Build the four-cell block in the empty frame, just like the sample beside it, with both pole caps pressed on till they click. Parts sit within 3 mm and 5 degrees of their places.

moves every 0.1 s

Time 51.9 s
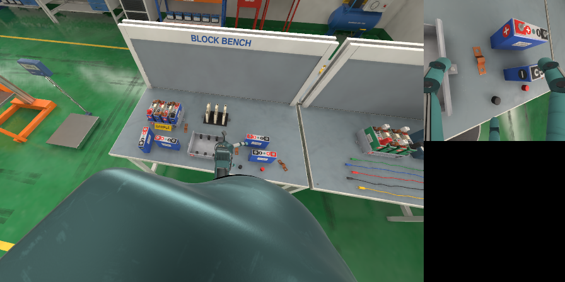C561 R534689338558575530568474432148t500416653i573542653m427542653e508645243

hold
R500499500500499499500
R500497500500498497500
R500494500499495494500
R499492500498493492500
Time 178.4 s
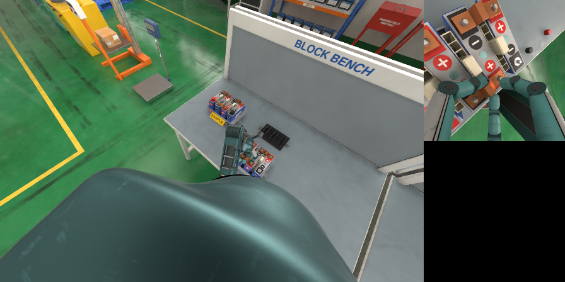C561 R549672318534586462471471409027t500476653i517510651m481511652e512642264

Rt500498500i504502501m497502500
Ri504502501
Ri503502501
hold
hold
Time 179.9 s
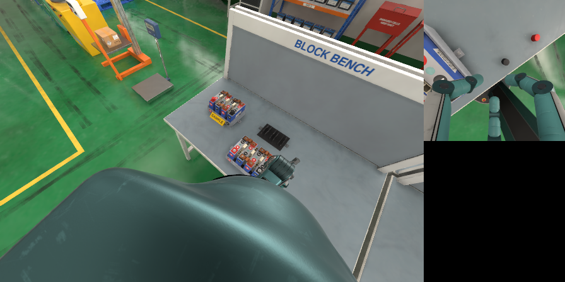C561 R573667286518596477473482405041t500471653i525514653m475514653e515645249

R534514460506501505500
R534515460506501505500
R534517461506501504500
R534518462506501504500
R534519462507501504500
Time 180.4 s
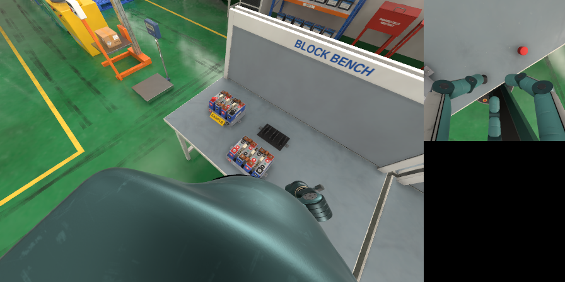C561 R591676265508599489472492404041t500471653i525514653m475514653e521644245

R533520462507501504500
R532521464506501504500
R530521466505501504500
R523520474504501503500
R515517483503501502500
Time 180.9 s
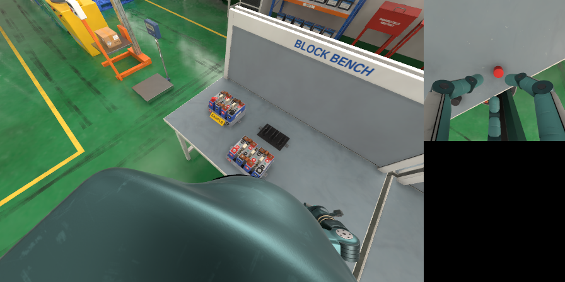C561 R606687249500600500471500404041t500471653i525514653m475514653e535641240

R507510492
R502503498
hold
hold
hold
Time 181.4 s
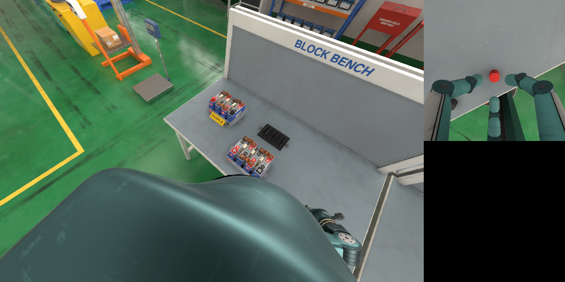C561 R607689247500600500471500404041t500471653i525514653m475514653e537640239

R500510500
R499520500
R499523500
R500521500t500504500i497498500m503498500
R500514500t500509500i492495500m508495500
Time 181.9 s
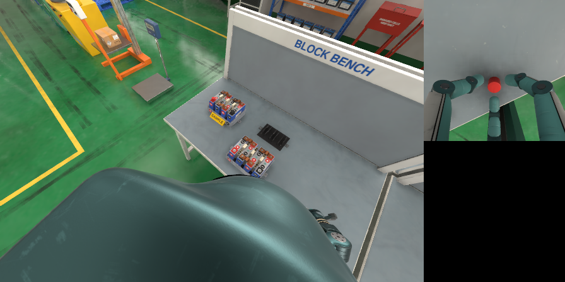C561 R607699247500600500471500404038t500473653i524514653m476514653e536640239

R500507500t500513500i489494500m511494500
Rt500503499i496498499m504498499
R500501500t500506497i492495496m509495496
Rt500502499i499499499m501499499
Rt500506499i494497498m506496498
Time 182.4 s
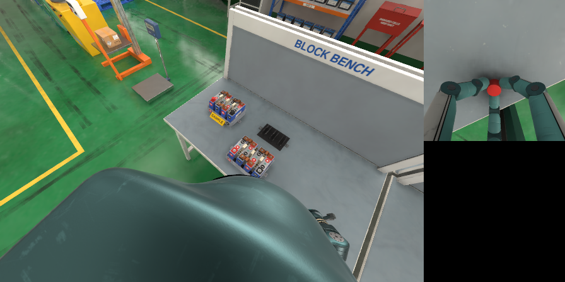C561 R607700247500600500471500404020t500481652i516509652m484509652e536640239

Rt500509497i489494495m511494495
Rt500511496i486492493m515492493
hold
hold
R497489503500499500500t500510495
R493478507500498500500
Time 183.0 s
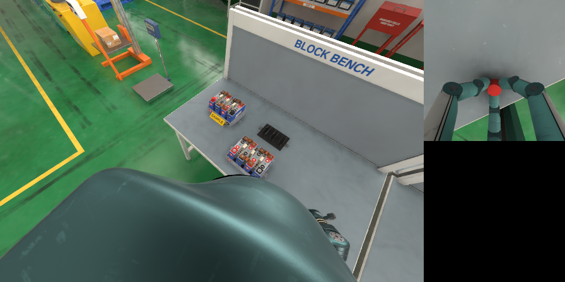C561 R606698248500600500471500404017t500483652i515509652m485508652e536640239

R483472516500495500500
R474471525499492501500
R468471530499491501500
R466472532500491501500
R466473533500491501500
